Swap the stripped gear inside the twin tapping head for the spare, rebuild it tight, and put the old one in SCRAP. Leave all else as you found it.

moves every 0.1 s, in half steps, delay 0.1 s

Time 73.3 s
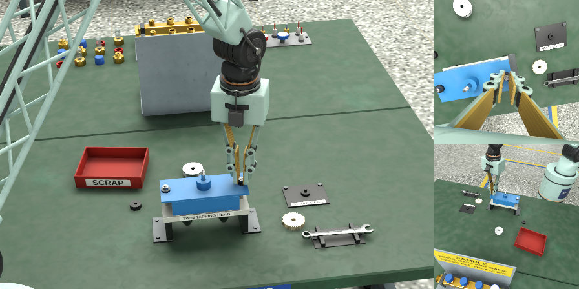C534 R507740582500600500600500494012e456561531

R500500500500420500500
R500500500500420500500
R500500500500422500500
R500500500500422500500
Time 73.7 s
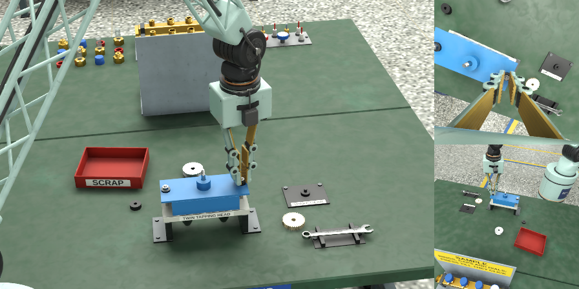C534 R507740582500600500585500552012e456561531

R500500500500420500500
R500500500500420500500
R500500500500420500500
R500500500500422500500
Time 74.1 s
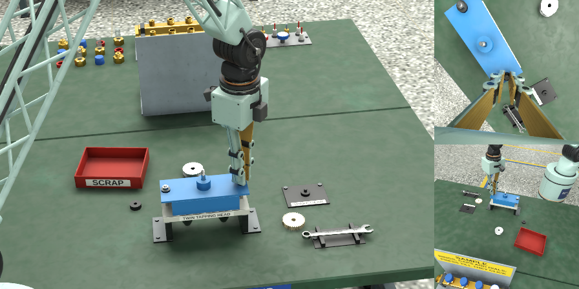C534 R507740582500600500540500592012e456561531

R500500500500422500500
R500500500500420500500
R500500500500420500500
R500500500500426500500
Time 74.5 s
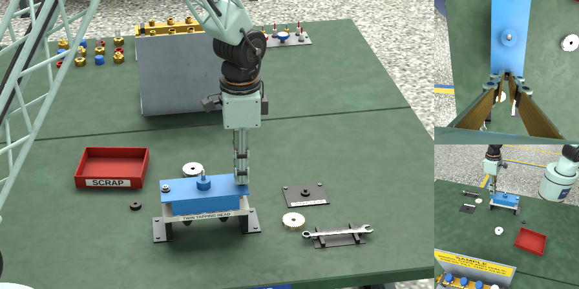C534 R507740582500600500480500598012e456561531

R500500500500444500500
R500500500500462500500
R500500500500482500500
hold
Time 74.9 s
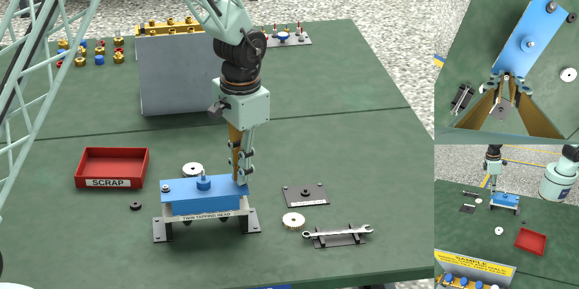C534 R507740582500600500445500584012e456561531

hold
R500500500500500500511
hold
hold
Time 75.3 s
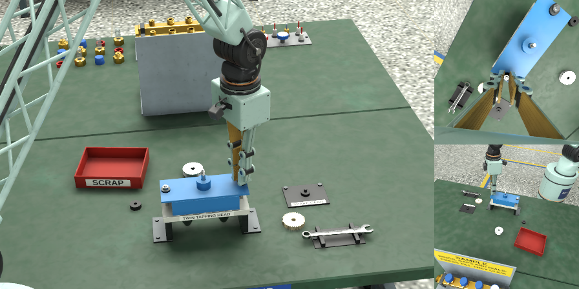C534 R507740582500600500445500584023e456561531

hold
R500500500500510500500
R500500500500542500500
R500500500500568500500
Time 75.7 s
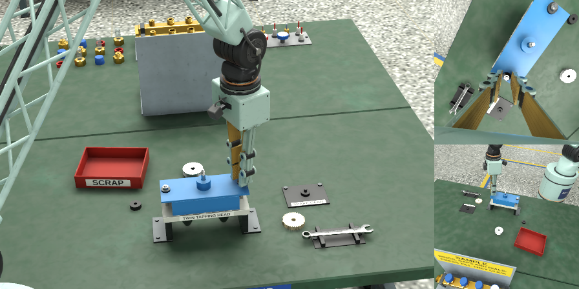C534 R507740582500600500457500590023e456561531

R500500500500580500500
R500500500500582500500
R500500500500582500500
R500500500500580500500
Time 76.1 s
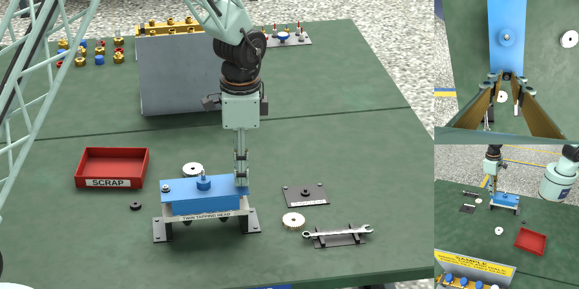C534 R507740582500600500517500598023e456561531

R500500500500580500500
R500500500500580500500
R500500500500580500500
R500500500500580500500
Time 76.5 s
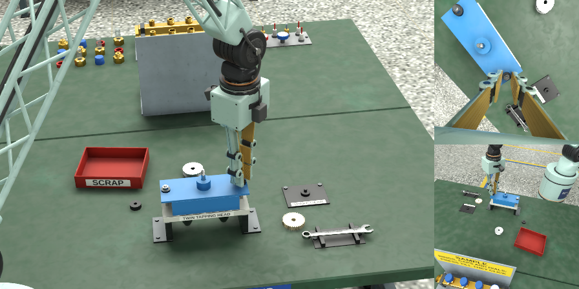C534 R507740582500600500571500571023e456561531

R500500500500580500500
R500500500500582500500
R500500500500580500500
R500500500500580500500
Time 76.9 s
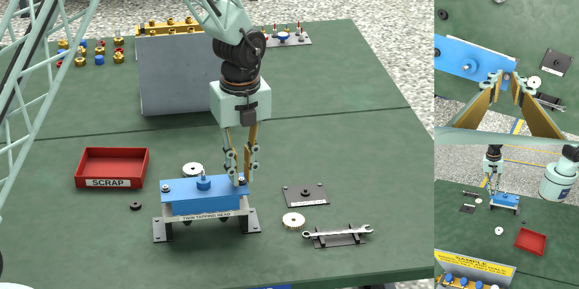C534 R507740582500600500599500516023e456561531

R500500500500580500500
R499500502500580500500
R499500502500580500500
R500500500500580500500
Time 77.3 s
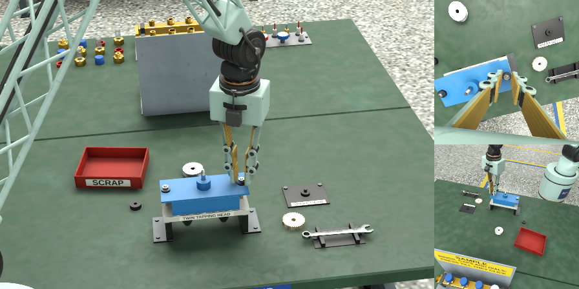C534 R507740582501600500590500456023e456561531

R501500498500580500500
R500500500500582500500
R500500500500582500500
R500500500500580500500
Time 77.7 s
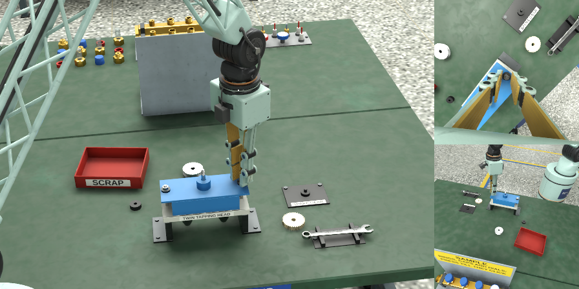C534 R507740582500600500548499412023e456561531

R500500500500580500500
R500500500500580500500
R500500500500580500500
R500500500500580500500
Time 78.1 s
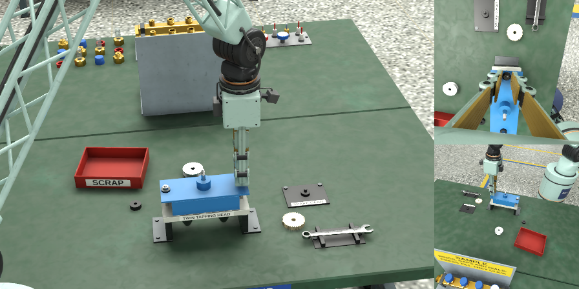C534 R507740582500600499488499401023e456561532

R500500500500580500500
R500500500500580500500
R500500500500580500500
R500500500500580500500
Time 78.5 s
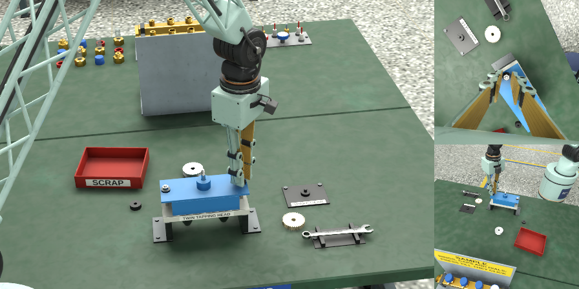C534 R507740582500600499433499426023e456561532

R500500500500580500500
R500500500500580500500
R500500500500576500500
R500500500500560500500
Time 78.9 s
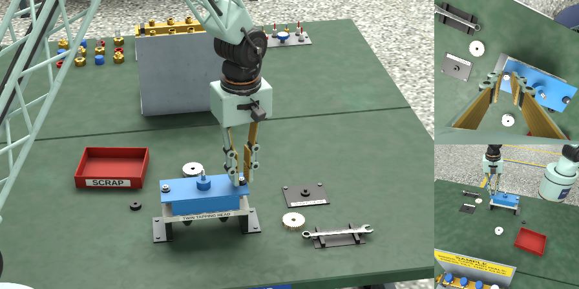C534 R507740582499600499403499477023e456561531

R500500500501538498500
R500500500501518498500
hold
hold
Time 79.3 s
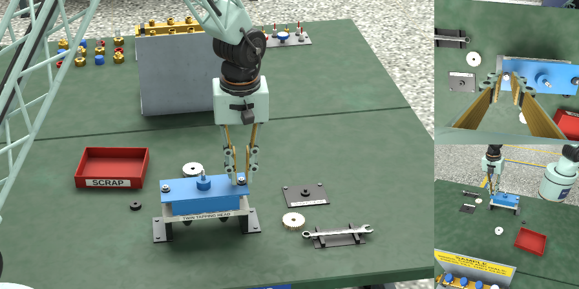C534 R507740582500600500400500495023e456561531

R500500500500498500477
hold
hold
hold
hold
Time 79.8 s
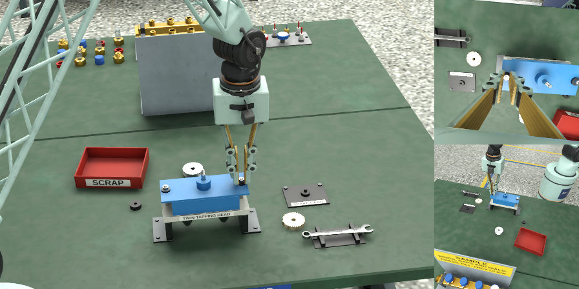C534 R507739582500600500400500494012e456561531

hold
R500500500500490500500
R500500500500460500500
R500500500500432500500
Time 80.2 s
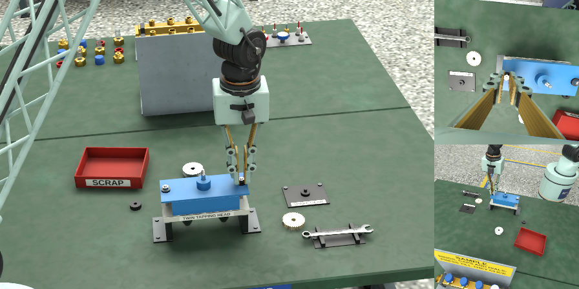C534 R507739582500600500401500487012e456561531

R500500500499420502500
R500500500499418502500
R500500500500420500500
R500500500500420500500
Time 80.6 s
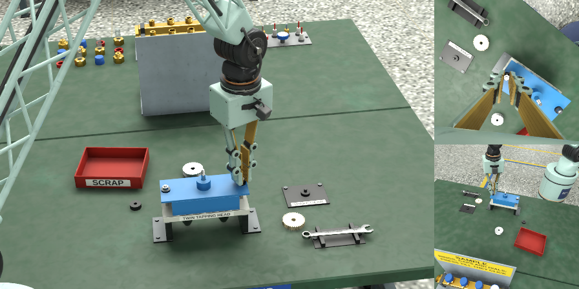C534 R507739582500600500426500433012e456561531

R500500500500420500500
R500500500500420500500
R500500500500418500500
R500500500500418500500
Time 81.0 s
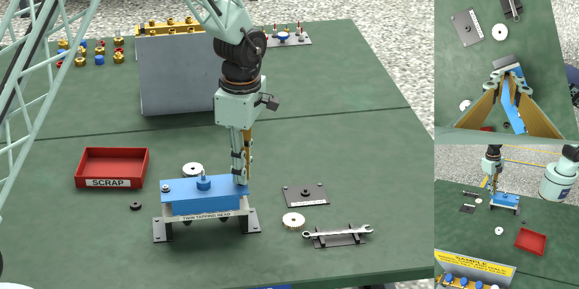C534 R507739582500600500478500402012e456561531

R500500500500420500500
R500500500500420500500
R500500500500420500500
R500500500500420500500
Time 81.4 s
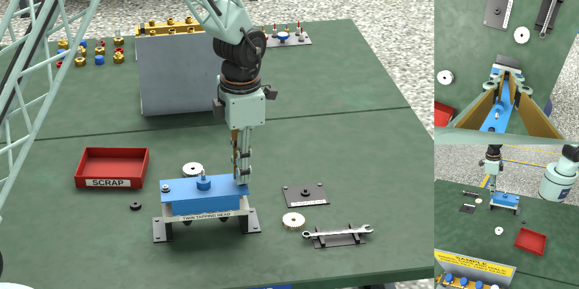C534 R507739582500600500538500408012e456561531

R500500500500420500500
R500500500500418500500
R500500500500420500500
R500500500500420500500
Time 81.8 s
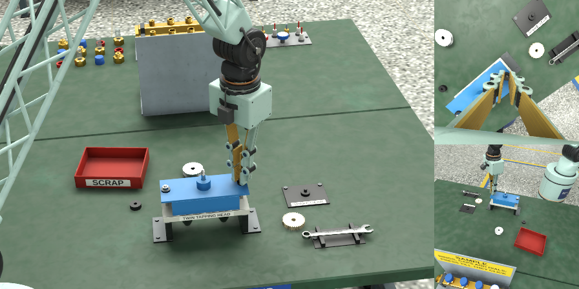C534 R507739582500600500585500447012e456561531

R500500500500420500500
R500500500500420500500
R500500500500418500500
R500500500500420500500
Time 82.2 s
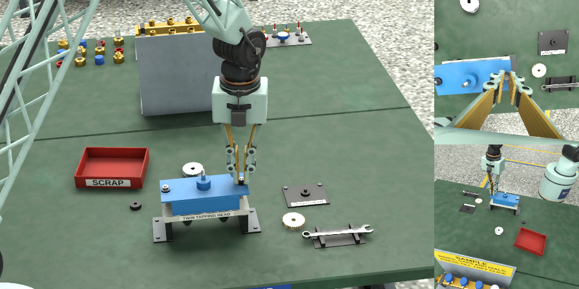C534 R507739582500600500600500506012e456561531

R500500500500420500500
R500500500500420500500
R500500500500418500500
R500500500500420500500
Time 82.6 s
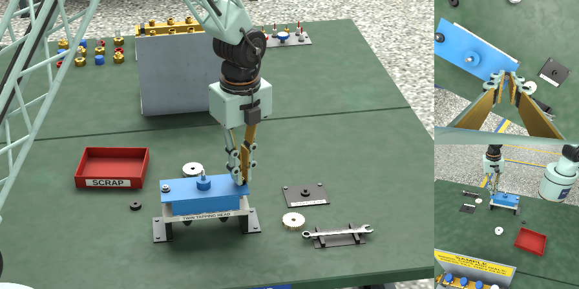C534 R507739582500600500578500562012e456561531

R500500500500420500500
R500500500500420500500
R500500500500420500500
R500500500500420500500
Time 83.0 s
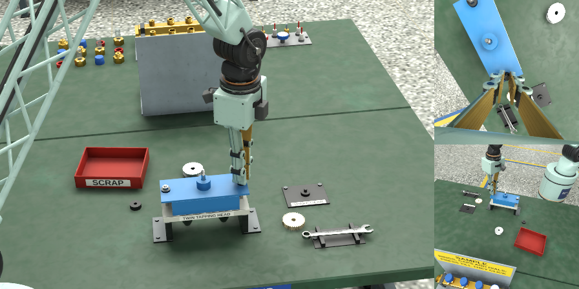C534 R507739582500600500527500596012e456561531

R500500500500420500500
R500500500500418500500
R500500500500424500500
R500500500500442500500
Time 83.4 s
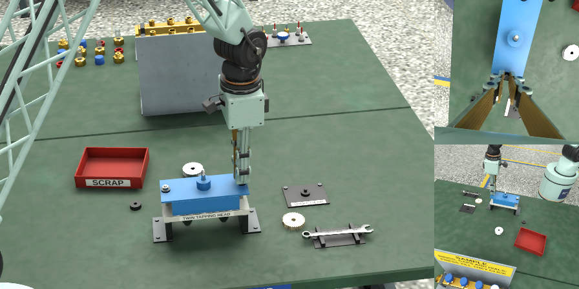C534 R507739582500600500467500594012e456561531

R500500500500462500500
R500500500500482500500
hold
hold
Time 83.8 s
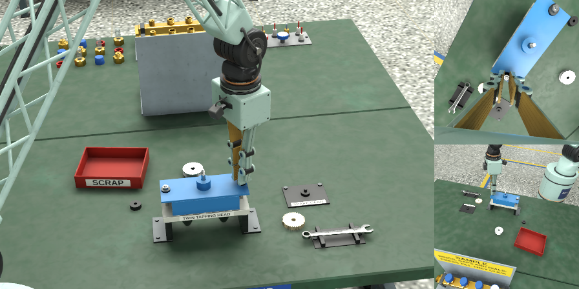C534 R507739582500600500445500583012e456561531

R500500500500500500511
hold
hold
hold
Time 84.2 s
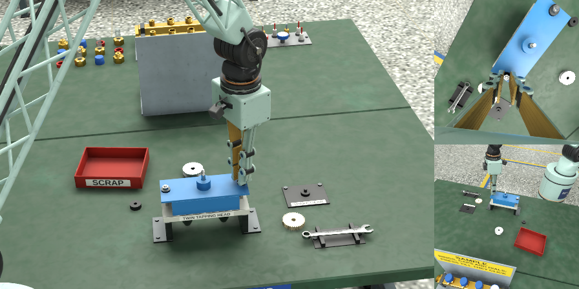C534 R507739582500600500445500583023e456561531

R500500500500510500500
R500500500500542500500
R500500500500570500500
R500500500500580500500
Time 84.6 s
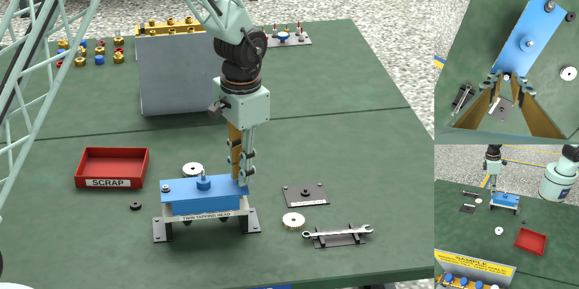C534 R507739582500600500464500593023e456561531

R500500500500580500500
R500500500500582500500
R500500500500580500500
R500500500500580500500
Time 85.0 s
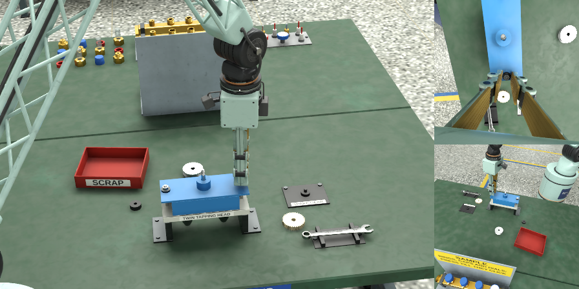C534 R507739582500600500524500597023e456561531

R500500500500582500500
R500500500500582500500
R500500500500580500500
R500500500500580500500
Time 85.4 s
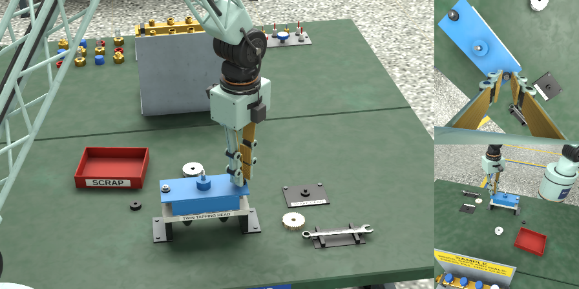C534 R507739582500600501576500565023e456561531

R500500500500580500500
R500500500500580500500
R500500500500580500500
R500500500500580500500
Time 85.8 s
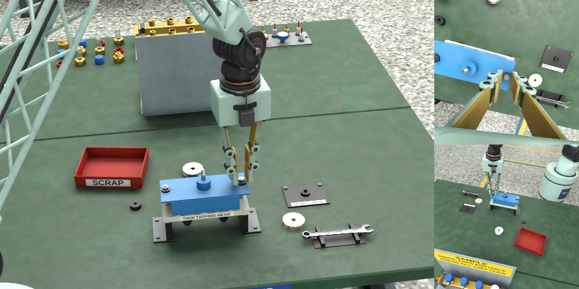C534 R507739582500600500600500509023e456561531

R500500500500580500500
R500500500500580500500
R500500500500580500500
R499500502500580500500
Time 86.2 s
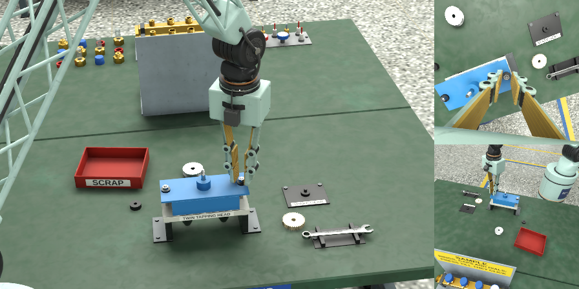C534 R507739582501600500586500450023e456561531

R499500502499580502500
R500500500499580502500
R501500498500580500500
R500500500500580500500
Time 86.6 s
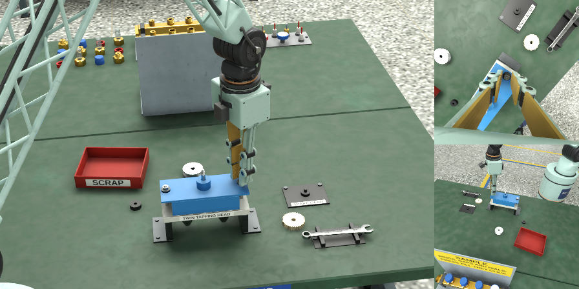C534 R507739582500600500542500409023e456561531

R500500500500582500500
R500500500500582500500
R500500500500580500500
R500500500500580500500
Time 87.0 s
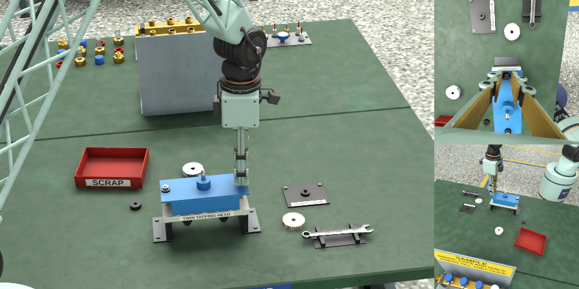C534 R507739582500600500480500402023e456561531

R500500500500580500500
R500500500500580500500
R500500500500580500500
R500500500500580500500
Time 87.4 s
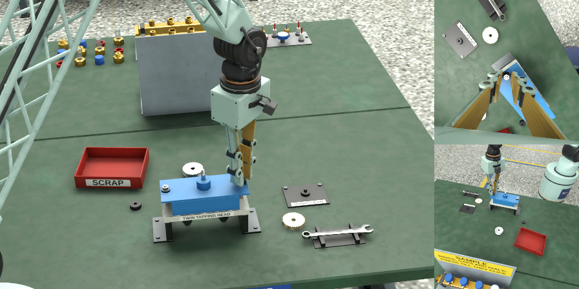C534 R507739582500600500428500431023e456561531

R500500500500580500500
R500500500500574500500
R500500500500558500500
R500500500500538500500
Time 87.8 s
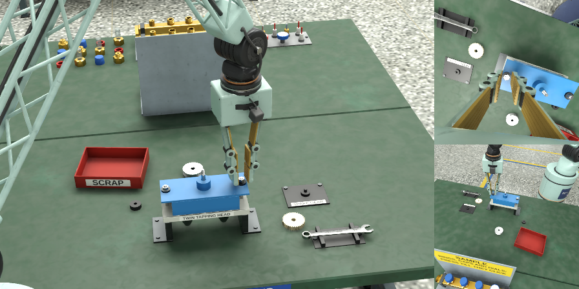C534 R507739582499600500402499482023e456561531

R500500500500518500500
hold
R500500500500500500500
R500500500500500500477
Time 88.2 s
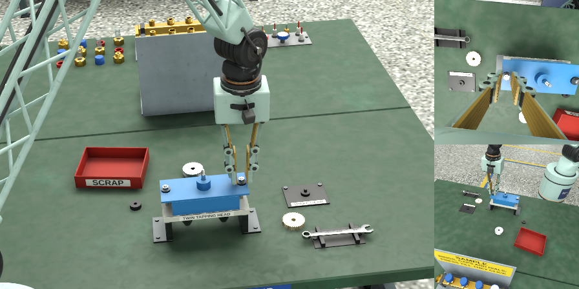C534 R507739582499600500400499494023e456561531

hold
hold
hold
hold
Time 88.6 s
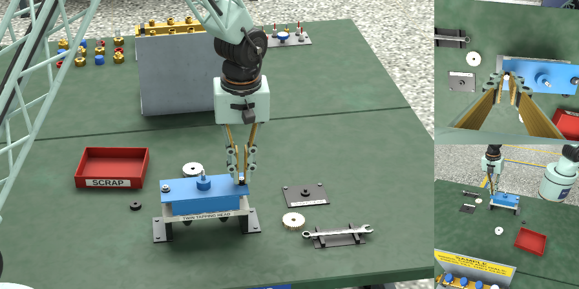C534 R507739582499600500400499494012e456561531

hold
R500500500500490500500
R500500500500458500500
R500500500500430500500
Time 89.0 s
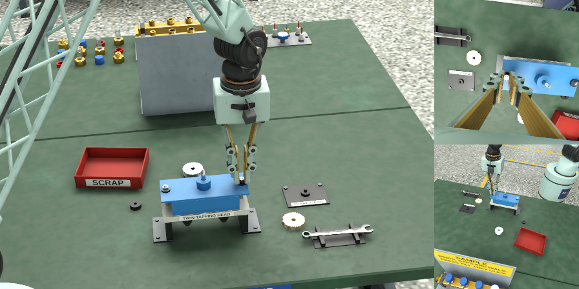C534 R507739582500600500402500480012e456561531

R500500500500418500500
R500500500500418500500
R500500500500418500500
R500500500500418500500
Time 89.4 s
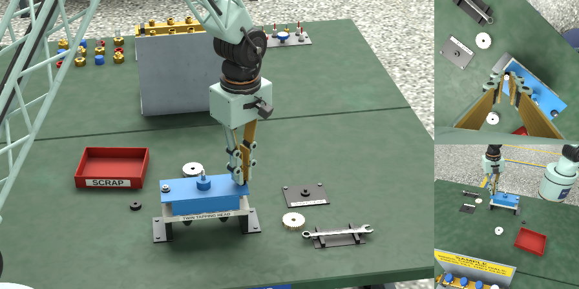C534 R507739582500600500432500427012e456561531

R500500500500418500500
R500500500500418500500
R500500500500418500500
R500500500500420500500
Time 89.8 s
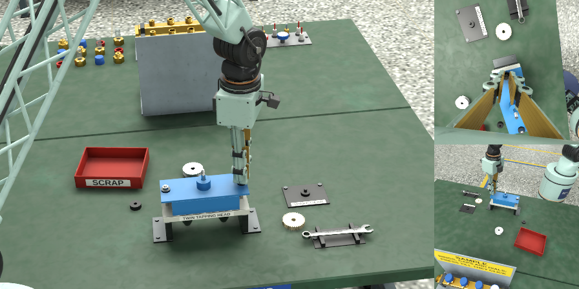C534 R507739582500600500488500401012e456561531

R500500500500422500500
R500500500500422500500
R500500500500420500500
R500500500500422500500
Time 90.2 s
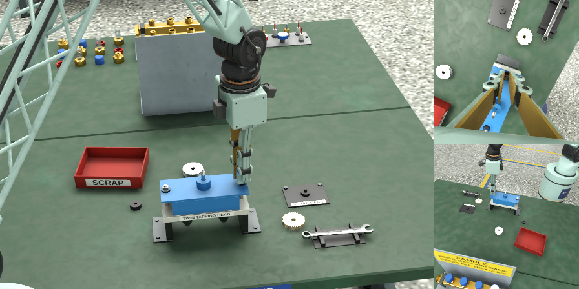C534 R507739582500600500547500412012e456561531

R500500500500422500500
R500500500500422500500
R500500500500420500500
R500500500500420500500
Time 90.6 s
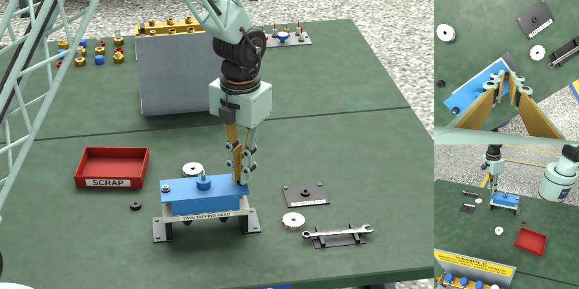C534 R507739582500600500589500454012e456561531

R500500500500422500500
R500498500500422500500
R500498500500422500500
R500498500500422500500
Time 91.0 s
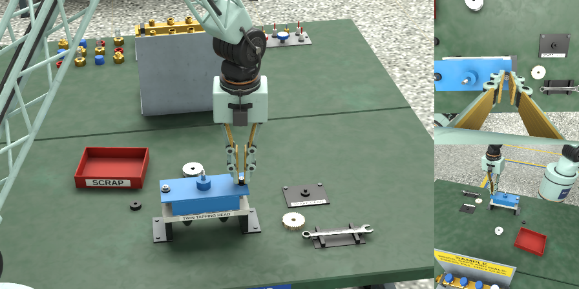C534 R507739582500600500599500512012e456561531

R500498500500422500500
R500498500500422500500
R500496500500422500500
R500496500500422500500
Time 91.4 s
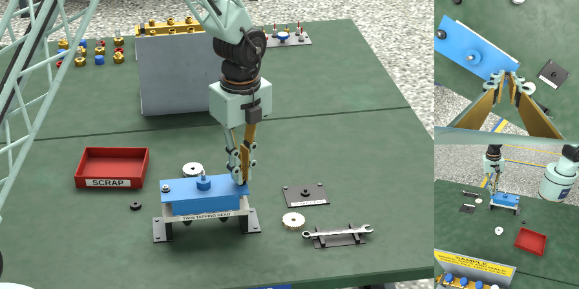C534 R507739582500600500575500566012e456561531

R500496500500420500500
R500496500500420500500
R500496500500422500500
R500496500500424500500
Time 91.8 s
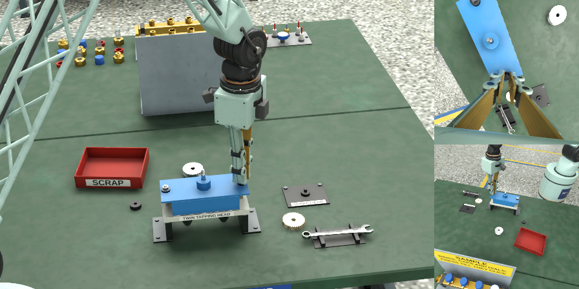C534 R507739582500600500524500597012e456561531

R500498500500436500500
R500500500500454500500
R500500500500474500500
R500500500
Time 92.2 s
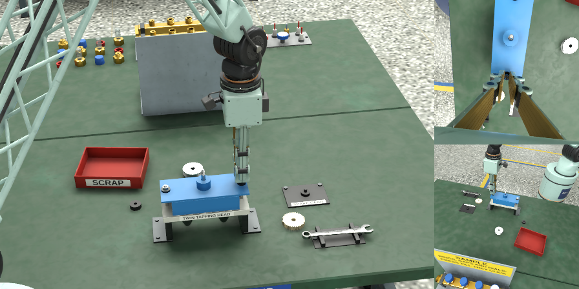C534 R507738582500600500488500599012e456561531

hold
hold
R500486500
R499474502500502500500
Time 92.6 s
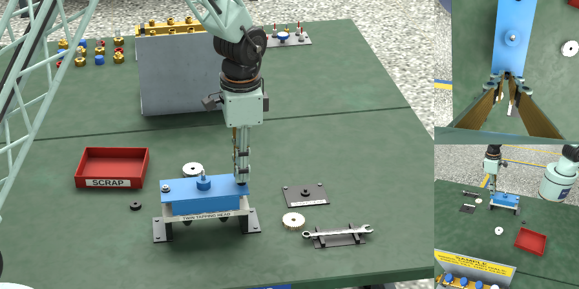C534 R507737582500600500488500599012e455560530

R499470513500514500500
R499476530500526500500
R496486550500532500500
R496498567500532500500
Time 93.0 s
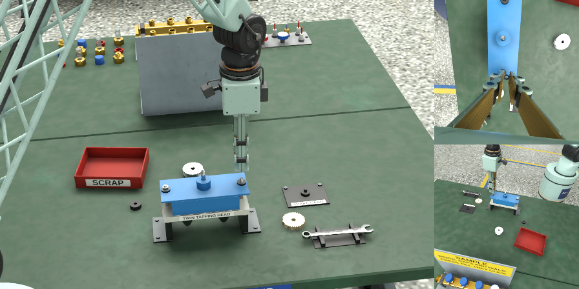C534 R506732588500600500504500600012e453559531

R496518571500532500500
R498538568502532501500
R498556557503532499500
R497568546504532500500
